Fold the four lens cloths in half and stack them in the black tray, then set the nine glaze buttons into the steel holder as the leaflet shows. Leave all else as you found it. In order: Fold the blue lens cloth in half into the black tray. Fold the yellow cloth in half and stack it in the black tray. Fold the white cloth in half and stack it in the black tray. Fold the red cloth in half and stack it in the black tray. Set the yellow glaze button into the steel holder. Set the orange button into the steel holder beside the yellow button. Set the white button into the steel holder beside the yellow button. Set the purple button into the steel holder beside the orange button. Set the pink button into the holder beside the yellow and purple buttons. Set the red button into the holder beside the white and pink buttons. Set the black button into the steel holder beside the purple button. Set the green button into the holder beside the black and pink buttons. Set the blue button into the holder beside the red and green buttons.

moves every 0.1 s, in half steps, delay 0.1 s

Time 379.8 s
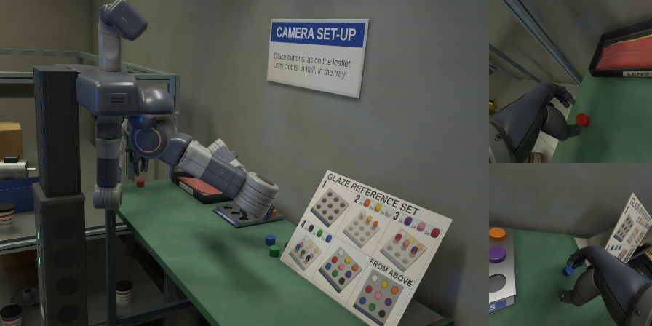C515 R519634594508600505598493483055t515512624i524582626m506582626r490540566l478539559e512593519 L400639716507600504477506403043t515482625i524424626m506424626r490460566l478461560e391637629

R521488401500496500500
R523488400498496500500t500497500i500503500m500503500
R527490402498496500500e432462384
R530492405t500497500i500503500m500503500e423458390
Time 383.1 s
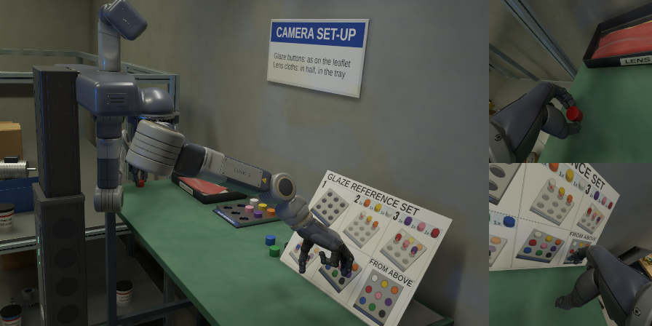C515 R556629503507600504600493494082t514498624i523595626m506595626r490540566l478539559e461552466 L400650715507600504477506403031t515476625i524430626m506429625r490460566l478461560e394637621

Lt500498499i500502499m500501499
Lt500494498i499503499m500502499r500500499l501499499
Lt501492498i499504499m500502499r500500497l501500497
Ll501500497
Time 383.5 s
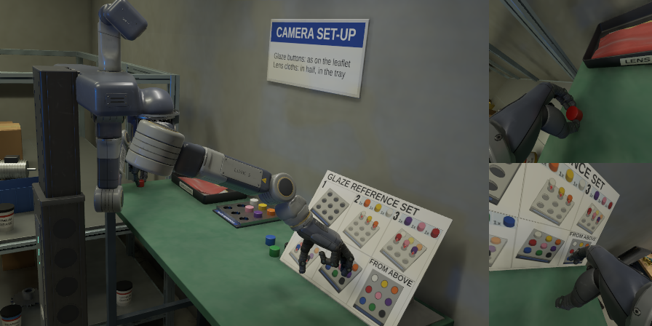C515 R556629503507600504600493494082t514498624i523596626m506595626r490540566l478539559e461552466 L400650715507600504477506403026t515473624i524432625m506431625r490460565l479461558e394637621

Lt501494499r500500497l500500497
Lm500503499r500500497l500500498
Lr500500497l500500498
L498498500r500500497l500499498
L498486500
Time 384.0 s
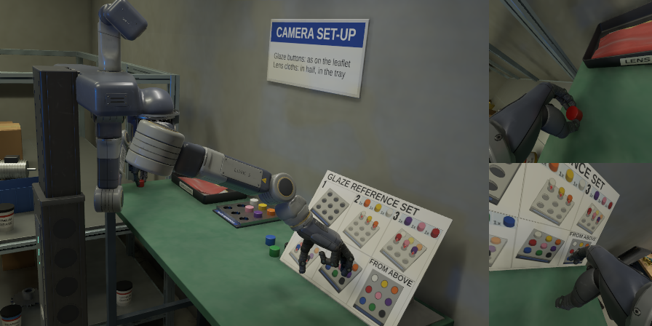C515 R556629503507600504600493494082t514498624i523595626m506595626r490540566l478539559e461552466 L400650715507600504477506403026t515473624i524432625m506432625r490460560l479461555e394637621

L504470497
L520462486r499499499l500499499
L540460474
L557468465
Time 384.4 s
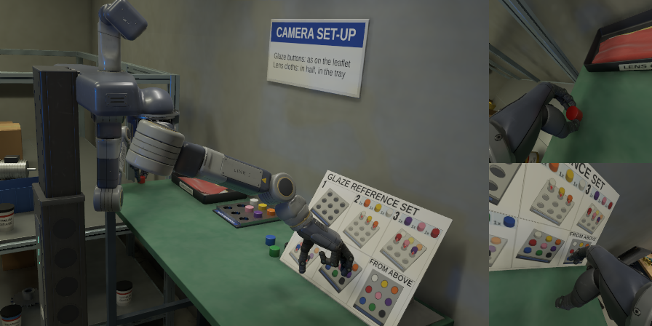C515 R556629503507600504600493494082t514498624i523595626m506595626r490540566l478539559e461552466 L403643713507600505477506403026t515473624i524432625m506432625r490459559l478459553e393637623

L564478462r500499499l500500499
L568486459
L570488459
L571488457
